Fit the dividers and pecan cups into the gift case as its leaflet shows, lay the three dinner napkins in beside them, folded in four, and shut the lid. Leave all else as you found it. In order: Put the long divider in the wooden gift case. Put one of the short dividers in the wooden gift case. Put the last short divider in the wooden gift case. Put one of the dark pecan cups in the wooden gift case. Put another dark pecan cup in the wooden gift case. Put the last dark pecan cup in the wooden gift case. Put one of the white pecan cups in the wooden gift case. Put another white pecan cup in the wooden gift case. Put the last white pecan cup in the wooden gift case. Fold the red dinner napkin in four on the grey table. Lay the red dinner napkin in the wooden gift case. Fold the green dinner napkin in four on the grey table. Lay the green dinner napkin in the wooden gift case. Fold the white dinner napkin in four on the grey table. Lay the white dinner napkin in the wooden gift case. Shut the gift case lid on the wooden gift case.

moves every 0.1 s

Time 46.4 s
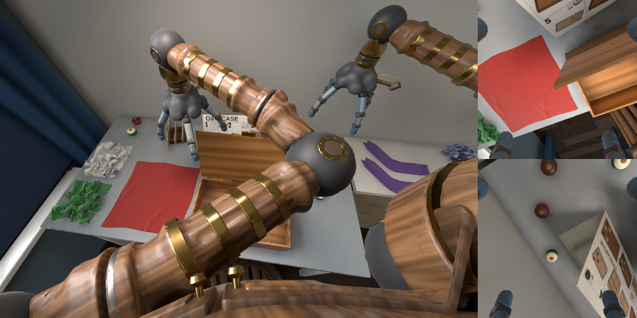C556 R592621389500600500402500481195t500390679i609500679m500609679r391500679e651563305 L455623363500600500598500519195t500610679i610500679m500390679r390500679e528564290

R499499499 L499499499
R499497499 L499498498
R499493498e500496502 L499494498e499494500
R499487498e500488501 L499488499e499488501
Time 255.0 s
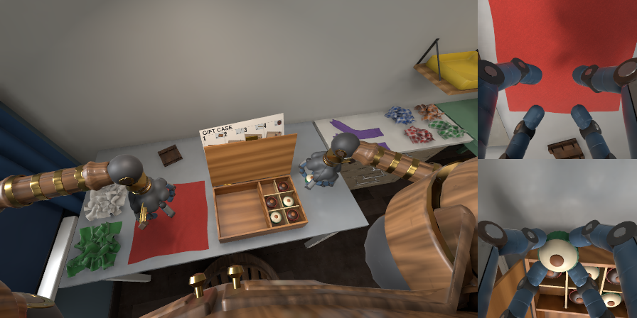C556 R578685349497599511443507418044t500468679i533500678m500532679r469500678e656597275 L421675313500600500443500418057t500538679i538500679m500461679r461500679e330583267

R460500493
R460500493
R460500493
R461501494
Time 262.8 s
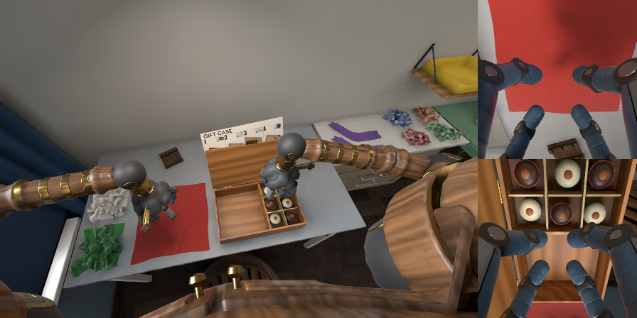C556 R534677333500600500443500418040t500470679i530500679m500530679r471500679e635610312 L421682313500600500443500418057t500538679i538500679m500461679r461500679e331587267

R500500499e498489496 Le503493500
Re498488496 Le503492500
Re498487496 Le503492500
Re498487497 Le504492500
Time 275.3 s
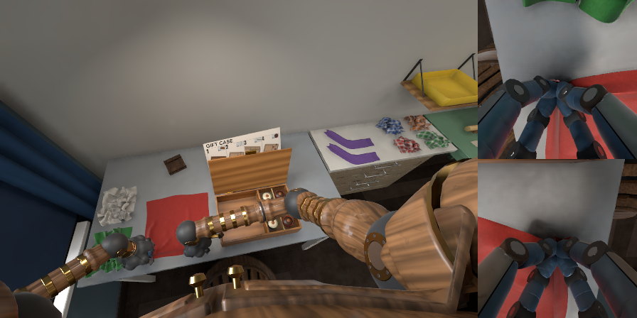C556 R450745290500600500443500418003t500488680i509499679m500511679r486501680e551659310 L389745280500600500418500557000t500508680i511500679m501488680r489500680e340617207

hold
hold
hold
hold
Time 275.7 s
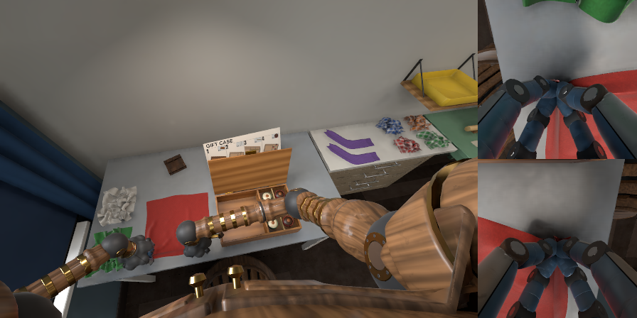C556 R450745290500600500443500418003t500488680i509499679m500511679r486501680e551659310 L389745280500600500418500557000t500508680i511501679m501488680r489500680e340617207

hold
hold
hold
hold
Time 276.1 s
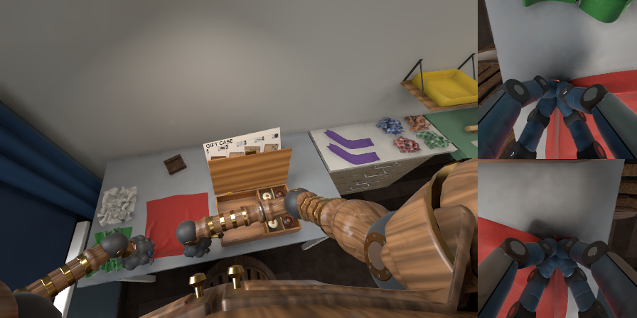C556 R450745290500600500443500418003t500488680i509499679m500511679r486501680e551659310 L389745280500600500418500557000t500508680i511501679m501488680r489500680e340617207

hold
hold
hold
hold
hold
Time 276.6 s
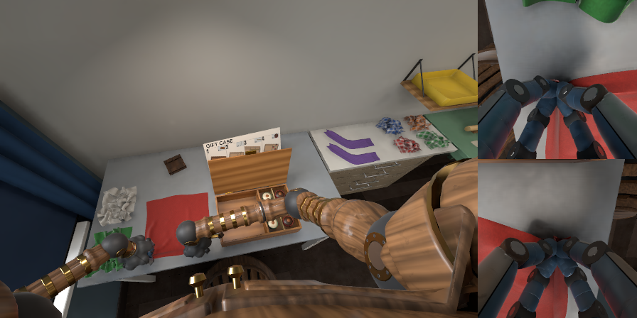C556 R450745290500600500443500418003t500488680i509499679m500511679r486501680e551659310 L389745280500600500418500557000t500508680i511501679m501488680r489500680e340617207

R501503500 L500502498
R501501500 L500500498
R501497501 L501496499
R501493501 L501492500
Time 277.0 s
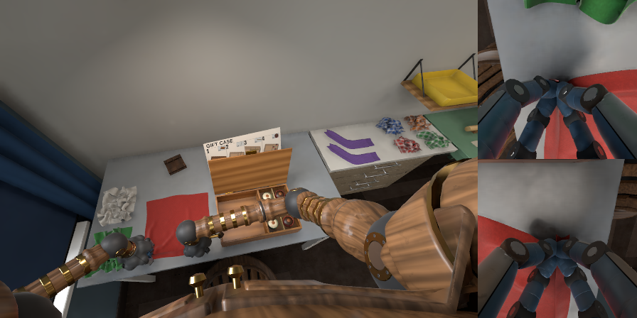C556 R451744290500600500443500418003t500488680i508499679m500510679r486501680e551658310 L389744279500600500418500557000t500508680i511500679m501488680r489500680e340616207

R501489501 L501488500e499496498
R501486500i470501478 L502486500
R501486500r533499478 L501486500
R501487501 L501486500
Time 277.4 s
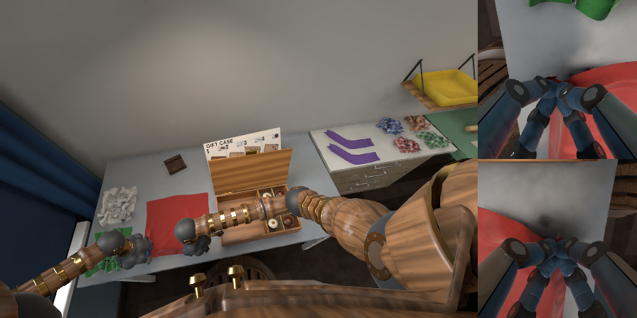C556 R450738290500600500443500418003t500488680i508499679m500510679r487501680e552658312 L389738280500600500418500557000t500508680i511500679m501488680r489500680e339614206

R501487501 L500487500
R501487500 L501487501
R501488500 L501488501
R501490500 L501489500
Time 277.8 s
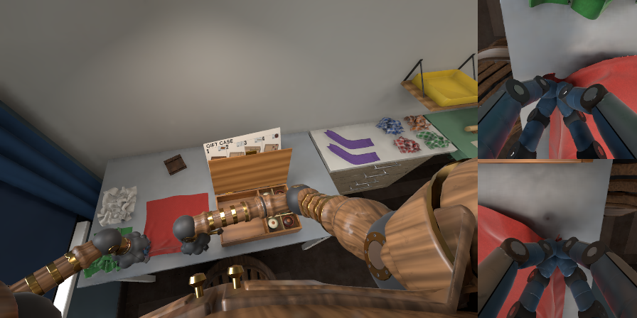C556 R451733291500600500443500418003t500488680i508499679m500510679r487501680e552657313 L389732280500600500418500557000t500508680i511500679m501488680r489500680e337610206

R501493500 L501492500e499498498
R501495500 L501496499
L501498499
hold
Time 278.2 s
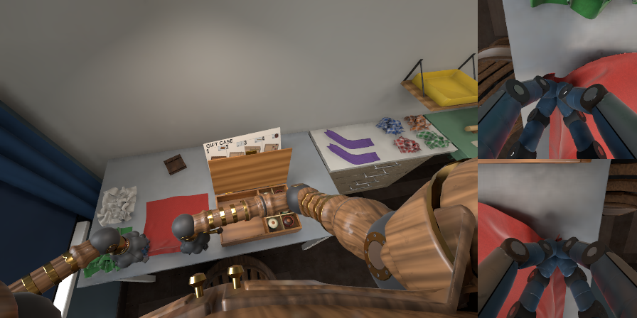C556 R450731291500600500443500418003t500488680i508499679m501510679r487501680e552656314 L389731280500600500418500557000t500508680i511500679m501488680r489500680e337610205

R501500499
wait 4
R501498500 L501498500
R501496501 L501495501
R501492502 L500491501
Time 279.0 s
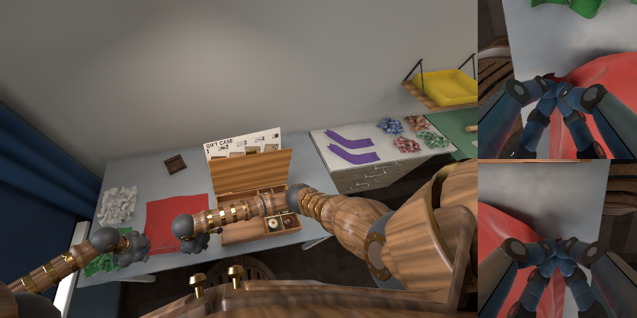C556 R450730291500600500443500418003t500488680i508499679m501510679r487501680e552656314 L389730281500600500418500557000t500508680i511500679m501488680r489500680e337609205

R501488503 L499488502
R500484504 L499484504
R500480505 L499480505
R500477506 L498477505e495488502
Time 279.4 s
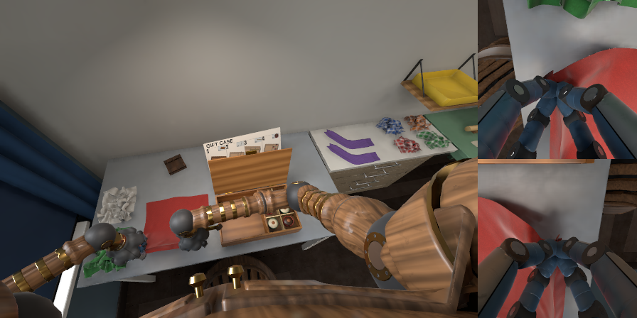C556 R450723293500600500443500418003t500488680i508499679m501510679r487501680e552655316 L388723282500600500418500557000t500508680i511500679m501488680r489500680e335605206

R500476506 L497476506e495488501
R500476507 L498475506e494487503
R500475507 L498475506e494487504
R500475507 L497475506
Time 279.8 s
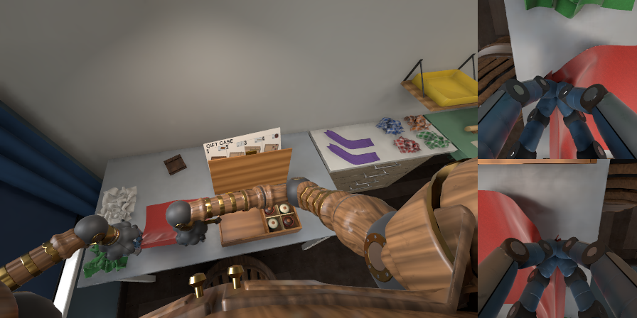C556 R449712297500600500443500418003t500488680i508499679m500510679r487501680e551653319 L386712285500600500418500557000t500508680i511500679m501488680r489500680e332600207

R500475506 L498475505
R500475505e492488516 L498475504
R501475504e491480525 L498475504
R501475504e491477527 L499474503
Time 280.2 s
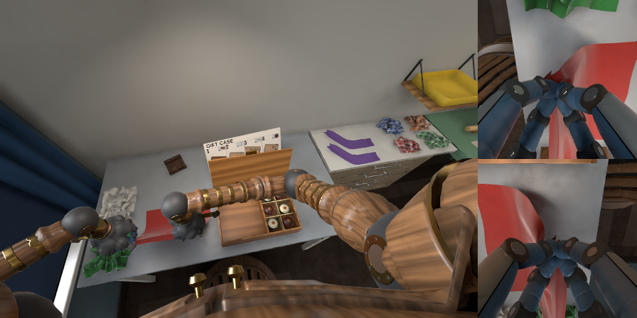C556 R449701299500600500443500418002t500488680i508499679m500511679r486501680e548647326 L385701288500600500418500557000t500508680i511500679m501488680r489500680e330593208

R501474503e490475526 L499474502
R502474501e490474526 L499474501
R502474501e490473525 L500474500
R502474500e489472524 L500474500
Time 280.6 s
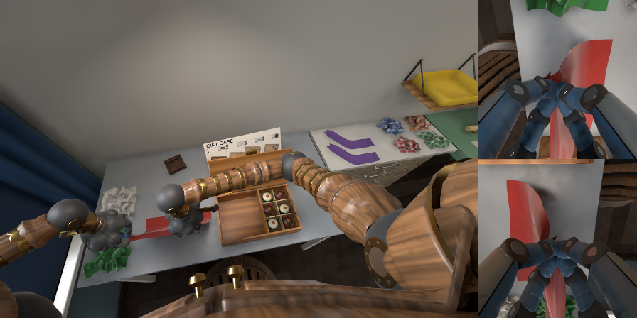C556 R449690300500600500443500418002t500489680i508499679m500511679r486501680e545636337 L385689289500600500418500557000t500508680i511500679m501488680r489500680e328586208

R502474499e489470523 L500474499
R502474499e489469522 L500474499
R502474500e489468521 L500474499
R502474500e490467520 L500474499
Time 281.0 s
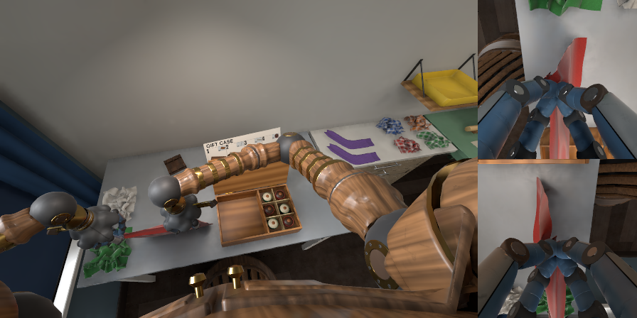C556 R449678300500600501443500418002t500489680i508499679m500511679r486501680e541623347 L385678289500600500418500557000t500508680i511500679m501488680r489500680e327578207

R502474499e490466519 L500474499
R502476499e490465517 L501475499
R502478499e491467515 L501478499
R502481499e494477510 L500482499
